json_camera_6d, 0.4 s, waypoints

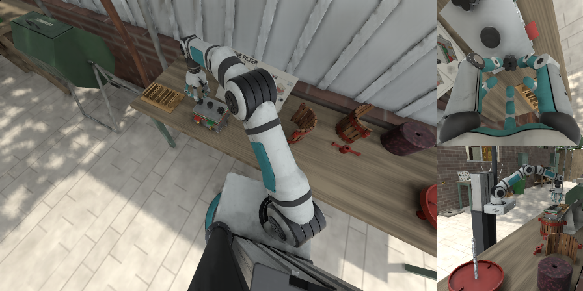R -111 -287 810, 0 43 90, -92 -36 17, 54, tips 0 -35 147, 33 -11 147, 21 29 147, -21 29 147, -33 -11 147. Base. Camera 778, 0 -43 -90
{"arm": {"position": [-0.111, -0.287, 0.810], "rotation": [-0.396, 0.827, -0.398, -0.918, -0.358, 0.169], "gripper": 0.054, "thumb": [0.000, -0.035, 0.147], "index": [0.033, -0.011, 0.147], "middle": [0.021, 0.029, 0.147], "ring": [-0.021, 0.029, 0.147], "little": [-0.033, -0.011, 0.147]}, "base": [0.000, 0.000, 0.000]}

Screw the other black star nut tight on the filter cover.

{"arm": {"position": [-0.100, -0.272, 0.792], "rotation": [-0.397, 0.843, -0.364, -0.918, -0.375, 0.132], "gripper": 0.069, "thumb": [0.000, -0.044, 0.147], "index": [0.042, -0.013, 0.147], "middle": [0.026, 0.036, 0.147], "ring": [-0.026, 0.035, 0.147], "little": [-0.042, -0.013, 0.147]}, "base": [0.000, 0.000, 0.000]}
